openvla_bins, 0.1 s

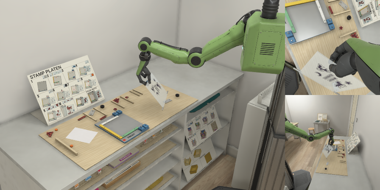R 44 -75 1885, 59 74 33, -79 45 42, 0, tips 16 52 120, 23 65 124, 7 65 124, -10 43 56. Base. Camera 1067, 2 -87 -49

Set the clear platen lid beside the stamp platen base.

125 130 126 128 145 138 0 128 128 128 128 128 128 128 128 128 128 128 128 128 128 128
